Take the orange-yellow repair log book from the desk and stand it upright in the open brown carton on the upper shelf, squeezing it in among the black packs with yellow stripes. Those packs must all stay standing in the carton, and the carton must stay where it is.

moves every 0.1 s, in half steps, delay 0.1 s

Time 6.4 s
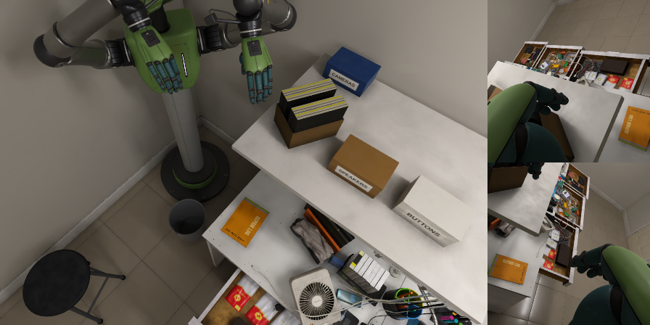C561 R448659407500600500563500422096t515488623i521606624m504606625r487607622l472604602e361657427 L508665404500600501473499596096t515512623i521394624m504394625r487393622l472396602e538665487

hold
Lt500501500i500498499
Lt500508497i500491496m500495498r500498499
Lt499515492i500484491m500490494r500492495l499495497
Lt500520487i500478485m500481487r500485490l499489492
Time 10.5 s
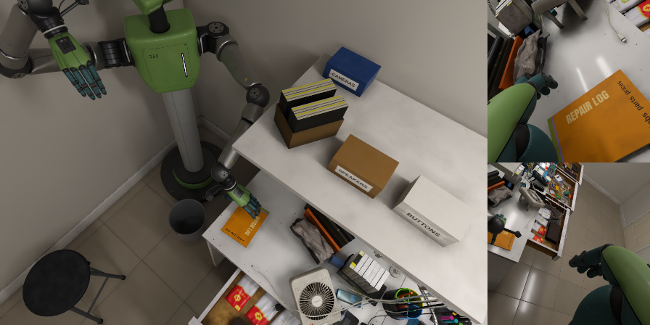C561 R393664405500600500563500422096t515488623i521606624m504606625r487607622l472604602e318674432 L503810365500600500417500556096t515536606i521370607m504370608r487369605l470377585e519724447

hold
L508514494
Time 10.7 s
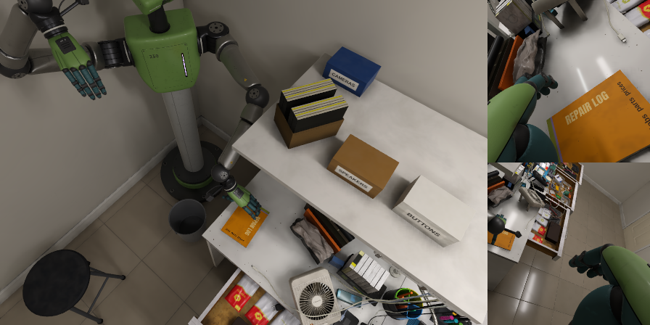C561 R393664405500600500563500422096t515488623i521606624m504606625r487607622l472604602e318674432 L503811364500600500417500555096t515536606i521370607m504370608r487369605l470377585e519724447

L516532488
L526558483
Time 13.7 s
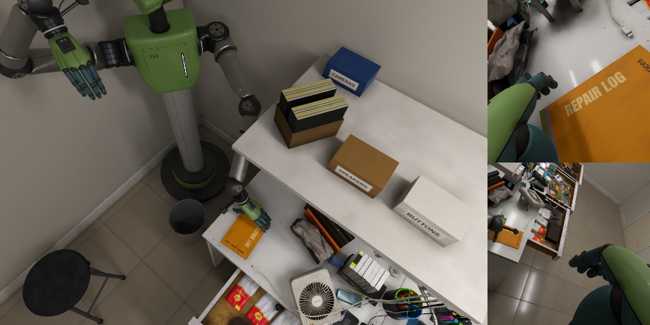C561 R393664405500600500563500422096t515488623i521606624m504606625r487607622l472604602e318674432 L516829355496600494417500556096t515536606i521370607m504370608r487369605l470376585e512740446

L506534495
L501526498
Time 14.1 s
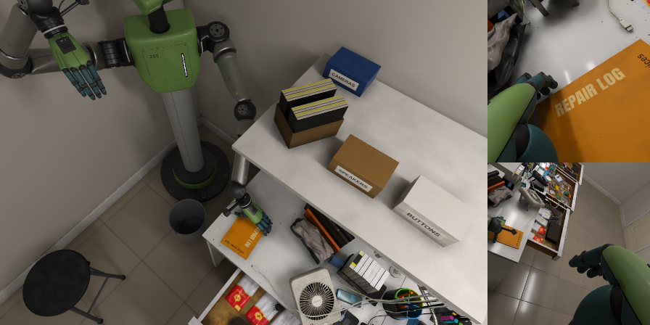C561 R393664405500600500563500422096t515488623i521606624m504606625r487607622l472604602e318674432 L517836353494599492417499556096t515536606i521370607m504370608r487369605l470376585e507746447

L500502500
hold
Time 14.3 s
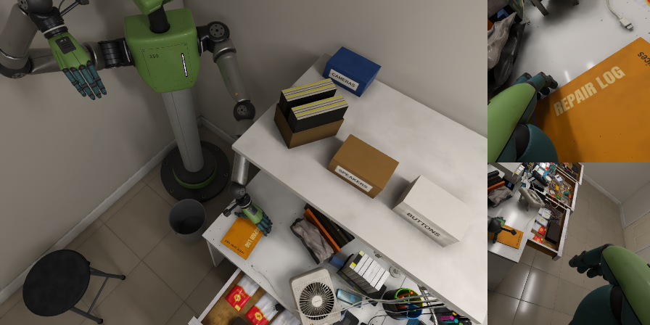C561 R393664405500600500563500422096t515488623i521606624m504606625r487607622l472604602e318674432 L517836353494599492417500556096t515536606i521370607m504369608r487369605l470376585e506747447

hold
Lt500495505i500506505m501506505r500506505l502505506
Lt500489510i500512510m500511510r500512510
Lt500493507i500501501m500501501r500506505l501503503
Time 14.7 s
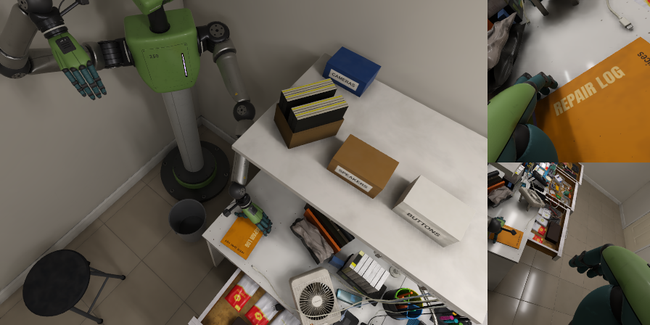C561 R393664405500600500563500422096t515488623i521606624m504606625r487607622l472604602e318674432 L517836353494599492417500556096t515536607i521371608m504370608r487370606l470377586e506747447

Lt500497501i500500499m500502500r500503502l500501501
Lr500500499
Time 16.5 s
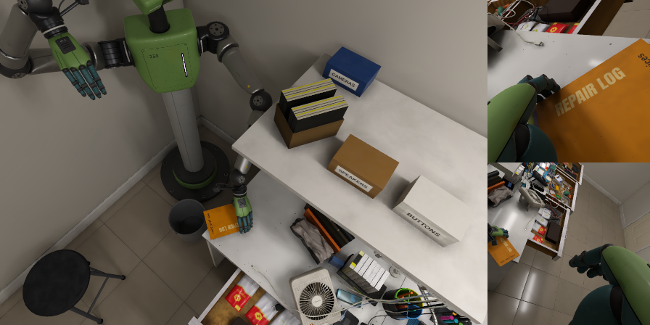C561 R393664405500600500563500422096t515488623i521606624m504606625r487607622l472604602e318674432 L501836363490599496470501595096t515530612i521376611m503373612r488375610l472384593e523738452

hold
L497502503t500499501i500501501m501501500r500501501
L497496503t501500500i500500501m500500501r500499500l500499500
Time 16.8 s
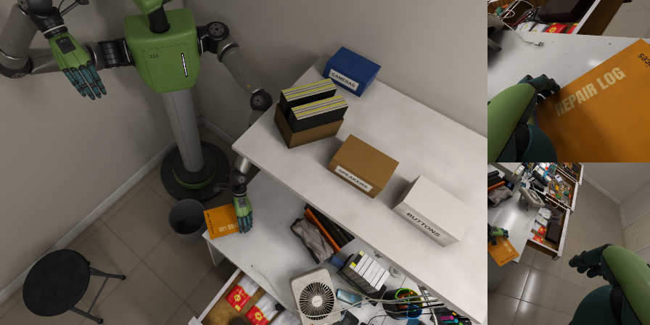C561 R393664405500600500563500422096t515488623i521606624m504606625r487607622l472604602e318674432 L501836363490599497470500595096t515530612i521376611m504373612r488375610l472384593e524737453

L497476503t500501499i500499499m500499499r500499499l500499499
L499456504500502500500t500502498i500498498m499497498r500498498l500498498
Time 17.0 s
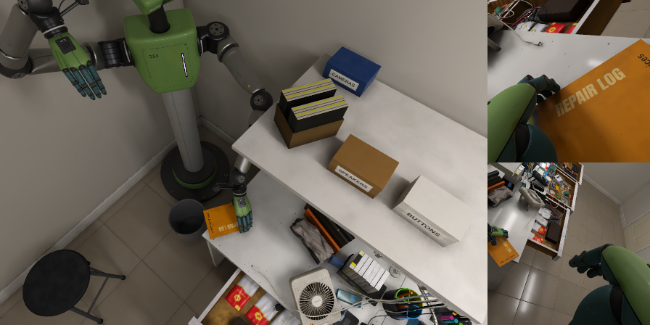C561 R393664405500600500563500422096t515488623i521606624m504606625r487607622l472604602e318674432 L501835364490599497470500595096t516531612i521375612m504374612r487375610l472384593e524737453

L501452504t500505495i500496496m500496496r500494494l499494494
L499464504i500496496l498492492e514470502
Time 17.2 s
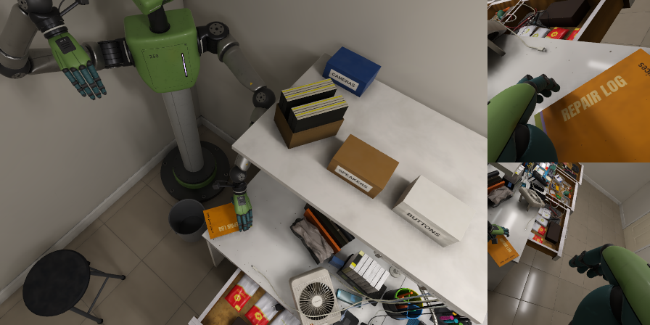C561 R393664405500600500563500422096t515488623i521606624m504606625r487607622l472604602e318674432 L501830364490599497471500596096t515532611i521374610m503372611r487374609l472383592e526734453

L497480501
Lr500499499l499496495
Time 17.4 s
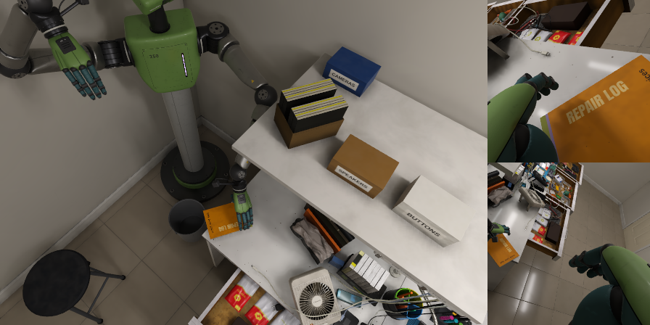C561 R393664405500600500563500422096t515488623i521606624m504606625r487607622l472604602e318674432 L500826364490599497471500596096t515535607i521372608m504370609r487369605l470378587e528731454

L502500501t500501499
Li500499500
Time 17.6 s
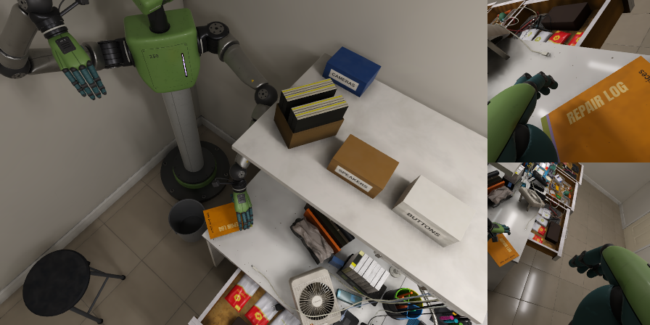C561 R393664405500600500563500422096t515488623i521606624m504606625r487607622l472604602e318674432 L500826364490599497471500596096t515536607i521371607m504369608r487369604l470377586e528730454

L499498502t500497503i500502503m500504503r500503503l501503504
L492496506505508491500t500491507i500508507m500509507r500509507l502509509
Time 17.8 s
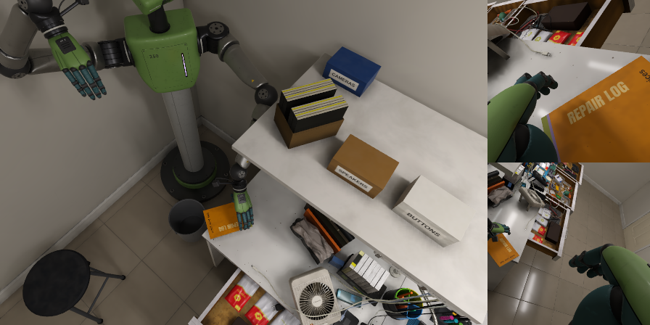C561 R393664405500600500563500422096t515488623i521606624m504606625r487607622l472604602e318674432 L500826364490599497471500596096t515536606i521371607m504369608r487369604l469375584e528730454

L484490510510518480500t500488509i500513510m500513510r500512510l502511511
L469480518519534466500t500490508i500513510m500512509r500512509l501511510e481474481
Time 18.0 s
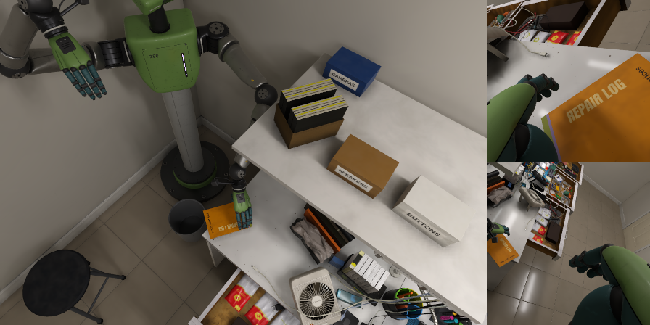C561 R393664405500600500563500422096t515488623i521606624m504606625r487607622l472604602e318674432 L500825365495600500475499597096t515531611i521375611m504375613r487374609l471382591e528729453

L460474527525546453500t500493505i500512508m500512508r500512508l500511508e470468474
L454474534530554444500t500496503i500513508m500512508r500513508l500511507e461472471
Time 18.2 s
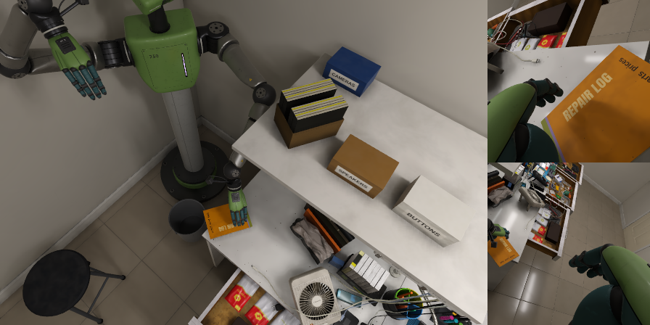C561 R393664405500600500563500422096t515488623i521606624m504606625r487607622l472604602e318674432 L498824367505600505484496599096t515526615i521382616m504381618r487380614l472389597e526726451

L448476538533558441500t500497502i500513507m500512506r500512506l500512507e452474466
L447480542533558439500t500496502i500513504m500512503r500512503l500510505e447486469
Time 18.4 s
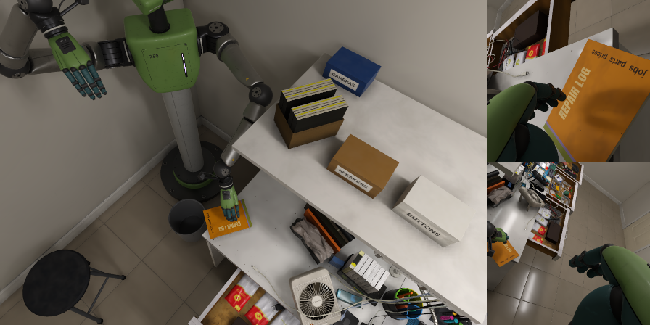C561 R393664405500600500563500422096t515488623i521606624m504606625r487607622l472604602e318674432 L492820372533594514507483598096t515522618i521390622m504390624r487390620l473399604e522723448

L448486547532558439500t500494503i500512502m500513500r500512501l500510504e448500471
L449494549531558440500t500491504i500509500m500511499r500512500l500504502e452524479
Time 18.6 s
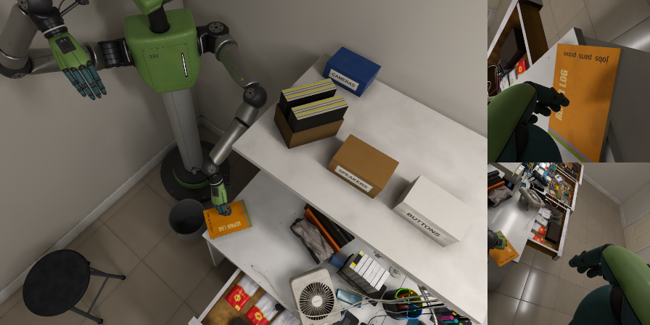C561 R393664405500600500563500422096t515488623i521606624m504606625r487607622l472604602e318674432 L488817377556582514522468592096t515519619i521400625m504398625r488397622l472405607e516721445

L450500547533558441500t500490504i500511500m500512500r500512500l500504501e455546484
L454510540533556441500t500490503i500505500m500506500r500510500e453564490
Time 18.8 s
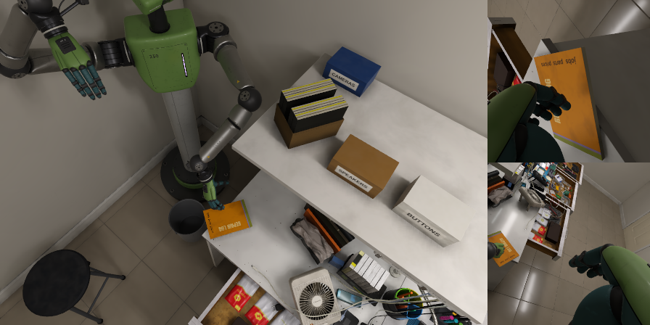C561 R393664405500600500563500422096t515488623i521606624m504606625r487607622l472604602e318674432 L483816382575566508533452581094t515514622i521406625m504405625r488405622l472409609e511723443

L454520534532558439500t500491502i500506500m500506500r500505500e444568491
L459530525532558439500t500492501i500504500m500504500r500503500e439572496
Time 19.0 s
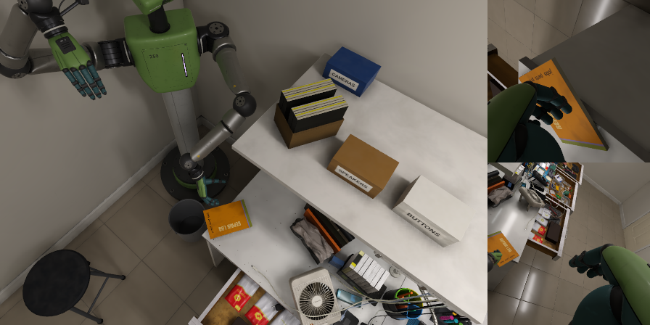C561 R393664405500600500563500422096t515488623i521606624m504606625r487607622l472604602e318674432 L478817386588547498536435567083t515508624i521410625m504410625r488411622l473413610e506730441

L463536518532558439500t500489500e439572502
L467540511533558439500t500496500m500501500l499497499e445574510
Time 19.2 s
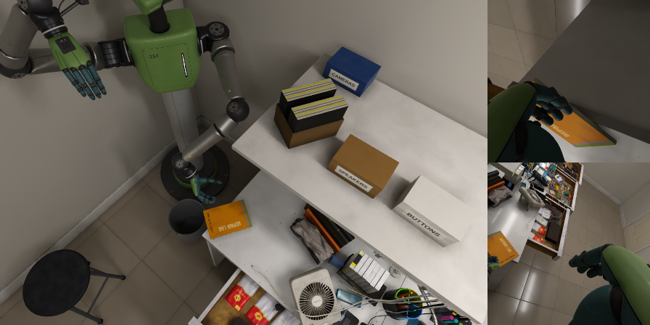C561 R393664405500600500563500422096t515488623i521606624m504606625r487607622l472604602e318674432 L474819387595527482532420551075t515503624i521413625m504413625r488412622l473414610e500737441

L472540504533560441500t500484501i500509500m500505500e454578519
L481544492533560441500t500498500i501500500m500501500e466578527
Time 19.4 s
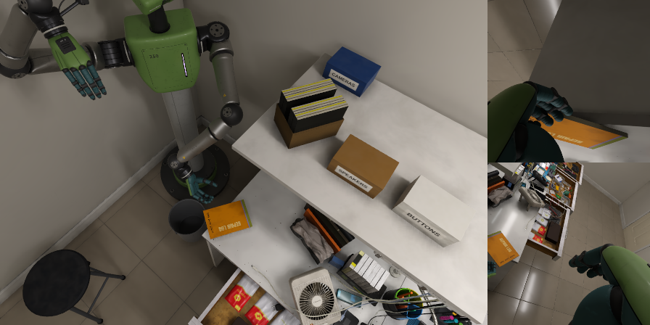C561 R393664405500600500563500422096t515488623i521606624m504606625r487607622l472604602e318674432 L471823388593509464522409534070t515498624i521414625m504413625r488413622l473414610e493746442

L489546482531558440500t500496500i500498500e472574531
L491544476530556442500i500495500m500498500l500498499e479568535
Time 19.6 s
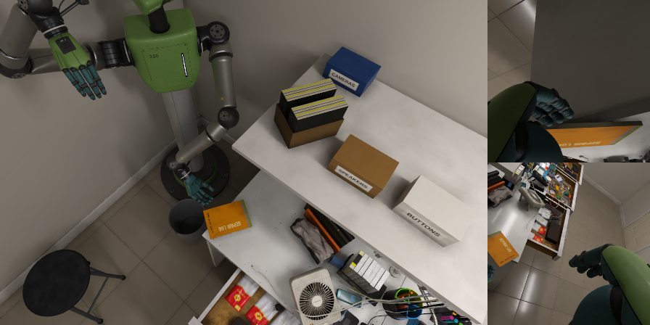C561 R393664405500600500563500422096t515488623i521606624m504606625r487607622l472604602e318674432 L469827386583495444507402520061t515492625i521417625m504416625r488413622l473415610e489754445

L493542475529554446500e489558534
L498532480523540459500e497542529
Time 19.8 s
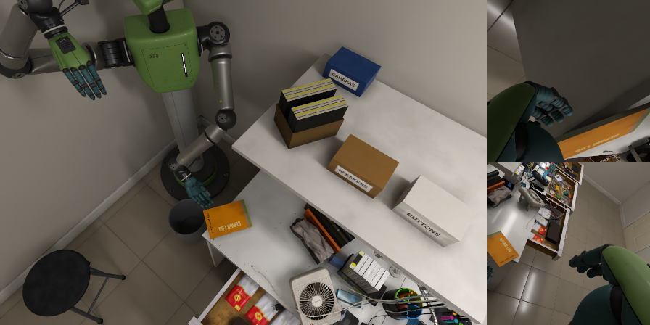C561 R393664405500600500563500422096t515488623i521606624m504606625r487607622l472604602e318674432 L467831382568486428489401509064t515493625i521414625m504414625r488413622l473415610e487761449

L500520485514526475500l499495499e502526520
L500510492506514487500e503512509
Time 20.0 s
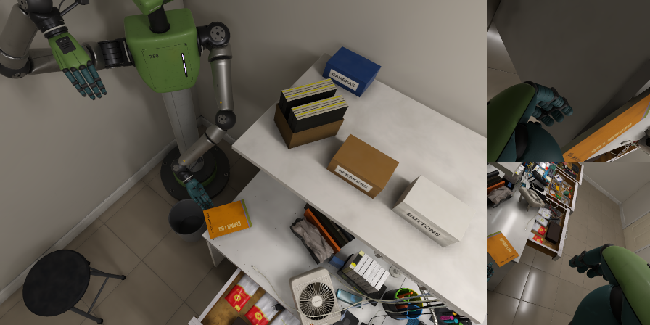C561 R393664405500600500563500422096t515488623i521606624m504606625r487607622l472604602e318674432 L466834380556483419476403504064t515493625i521414625m504414625r488413622l474416611e486766452

L501502498
hold
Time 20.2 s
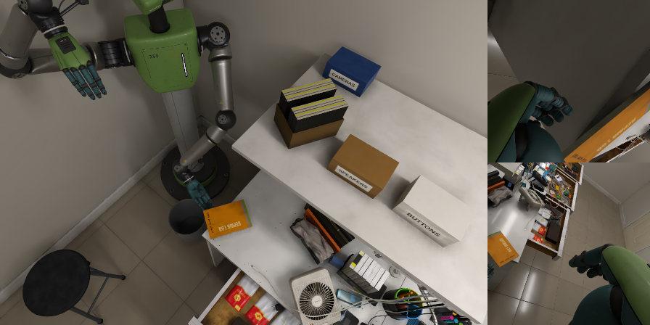C561 R393664405500600500563500422096t515488623i521606624m504606625r487607622l472604602e318674432 L466835379552482416473404504064t515493625i521414625m504414625r488413622l473412610e486768453

Ll499498499
L501500498t500498500i500503500m500503500r500503500l500500499
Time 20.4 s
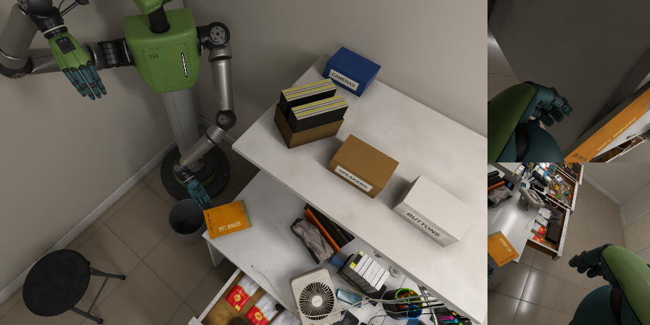C561 R393664405500600500563500422096t515488623i521606624m504606625r487607622l472604602e318674432 L466835379551482416473404504064t515493625i521414625m504414625r488413622l473412609e486768453

L502500492t500492500i500508500m500508500r500508500l500506500
L505500485t500489500i500512500m500512500r500512500l500508499e499506504
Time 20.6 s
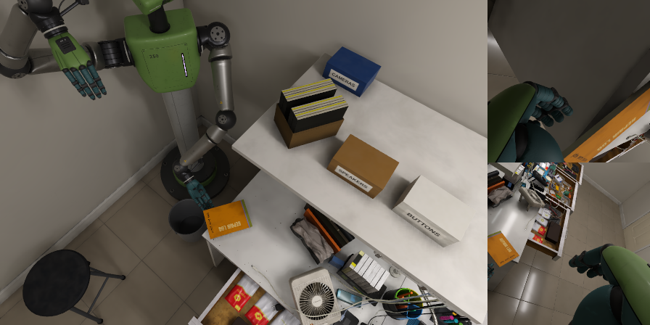C561 R393664405500600500563500422096t515488623i521606624m504606625r487607622l472604602e318674432 L466835379552482416473404504064t515493625i521414625m504414625r488413622l473413610e486768453

L509500471t500489500i500512500m500512500r500512500e496510507
L512500462t500490500i500505500m500506500r500507500l499507499e491512508
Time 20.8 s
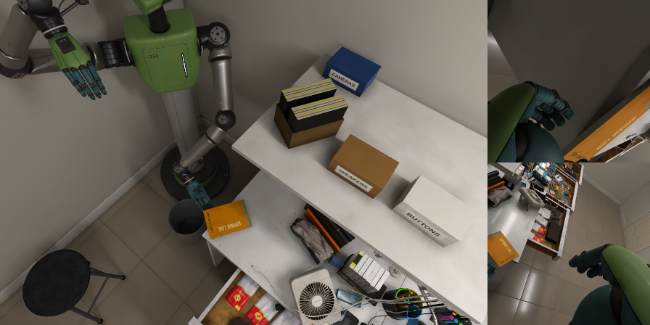C561 R393664405500600500563500422096t515488623i521606624m504606625r487607622l472604602e318674432 L467835377552483416473404504047t515485625i521423626m504423625r488422622l473420610e486768453

L511498457t500497500i500505500m500505500r500505500e487512507
L510500461t500497500i500503500r500503500l500505500e483510507
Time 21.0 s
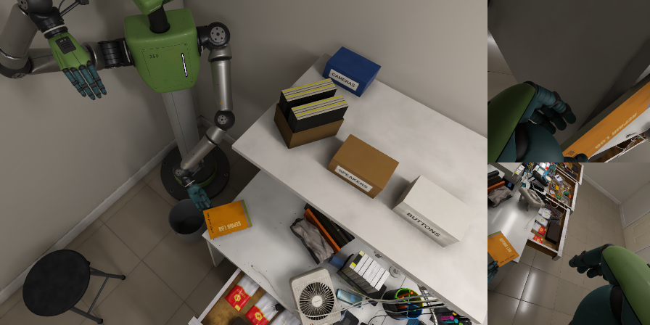C561 R393664405500600500563500422096t515488623i521606624m504606625r487607622l472604602e318674432 L468835372552482416473404504037t515479625i521427625m504428625r488427622l472423609e485770454

L508500469t500498499i500502500m500501500l500504500e486508504
L505500478t500487497i500506498m500503499e491504503
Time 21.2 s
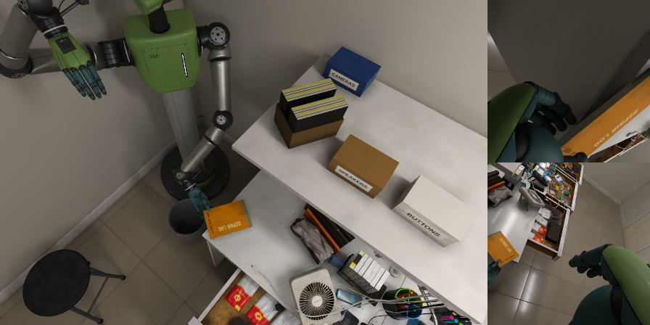C561 R393664405500600500563500422096t515488623i521606624m504606625r487607622l472604602e318674432 L469835368552482416473404504035t515479625i521429625m504430625r488429622l472426609e483771455

L503500490t500498500i500501500m500501500r500501500e497502501
Lt500492498i500505499m500502499
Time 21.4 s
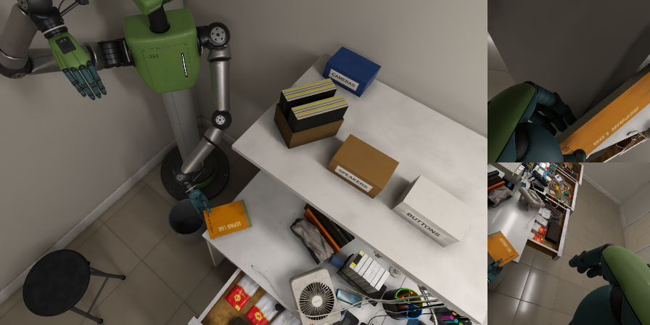C561 R393664405500600500563500422096t515488623i521606624m504606625r487607622l472604602e318674432 L470835366552482416473404504027t515473623i521432625m504431625r488429622l472428609e481772455

Lt500505501i500498501m500499501
hold
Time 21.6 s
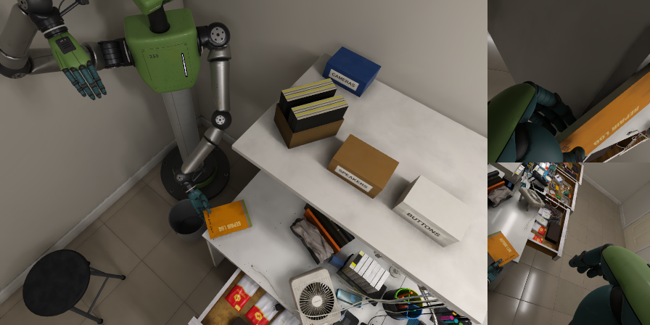C561 R393664405500600500563500422096t515488623i521606624m504606625r487607622l472604602e318674432 L469835366552482416473404504026t515473624i521432625m504431625r488430622l472428609e481772455

Lt500496502i500508501m500508501r500507500l500492500
Lt502482499i500512498m500512498r500514496l503493500
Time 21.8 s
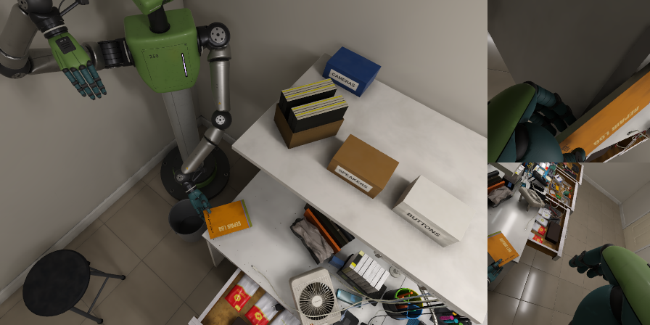C561 R393664405500600500563500422096t515488623i521606624m504606625r487607622l472604602e318674432 L469835366552482416473404504028t515474624i521432625m504430625r488430622l472428609e481772455

Lt502481498i500513497m500512497r500514496l503485498
Li500515495m500513496r501514495l500485497
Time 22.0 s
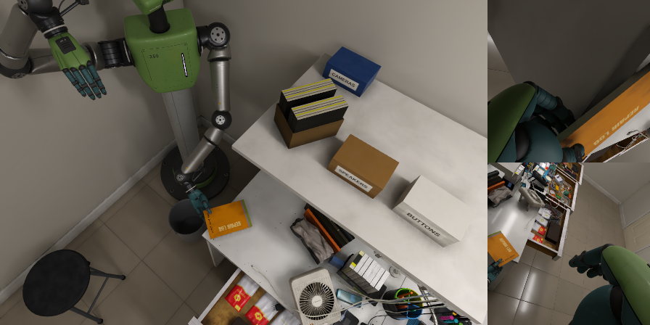C561 R393664405500600500563500422096t515488623i521606624m504606625r487607622l472604602e318674432 L469835366552482416473404504010t516464624i521440625m504439625r488440620l473421609e481772455

Lt501488497i500515494m501511496r501511496l497486497
Lt501483495i499515493m501512495r501509497l495487496
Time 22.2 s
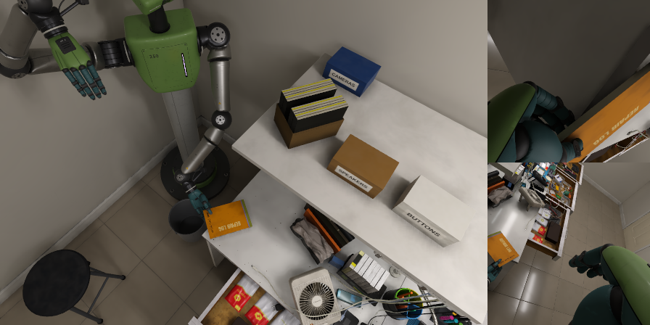C561 R393664405500600500563500422096t515488623i521606624m504606625r487607622l472604602e318674432 L469835366552482416473404504005t517462624i521441624m504443623r488445618l474414608e481772455

Li498515493m501512494l495487495
Lt501480494i498513494m500513493r501506498l496487494
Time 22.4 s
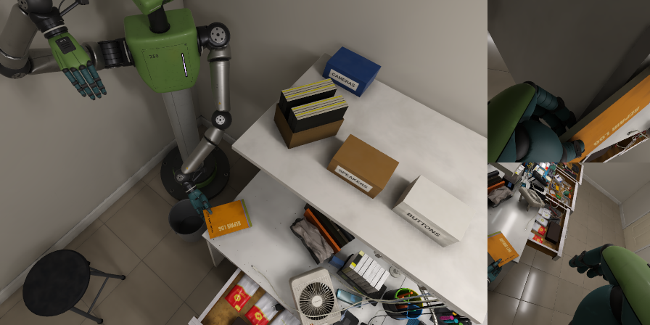C561 R393664405500600500563500422096t515488623i521606624m504606625r487607622l472604602e318674432 L469835366552482416473404504004t517464625i522444624m505447622r488451616l471406606e481772455

Li499512495m501513491r501508497l497487493
Lt500479493m500514490r501508496l497489493
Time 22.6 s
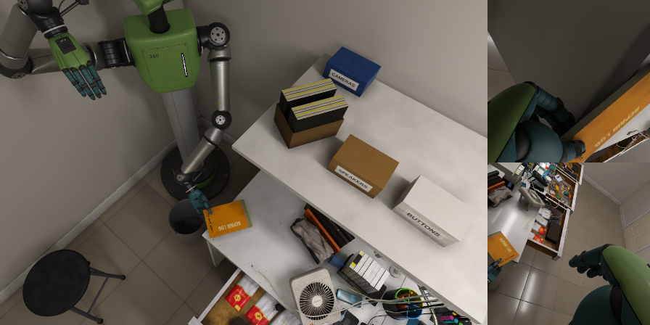C561 R393664405500600500563500422096t515488623i521606624m504606625r487607622l472604602e318674432 L469835366552482416473404504004t518465626i521445623m506448622r489453615l468397602e481772455

Li500508497m497514491r501506496l498492494
hold
